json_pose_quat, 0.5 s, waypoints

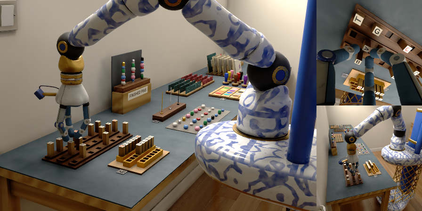R 545 218 73, 0 1 -100, -1 -100 -1, 16, tips 0 -29 147, 9 5 146, -9 5 147. Base. Camera -155 1070 482, 43 -86 -28, -89 -46 4
{"arm": {"position": [0.545, 0.218, 0.073], "rotation": [0.004, -1.000, 0.003, 0.002], "gripper": 0.016, "thumb": [0.000, -0.029, 0.147], "index": [0.009, 0.005, 0.146], "middle": [-0.009, 0.005, 0.147]}, "base": [0.000, 0.000, 0.000]}

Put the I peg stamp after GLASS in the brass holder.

{"arm": {"position": [0.547, 0.215, 0.054], "rotation": [0.005, -1.000, 0.002, 0.001], "index": [0.008, 0.005, 0.146]}}
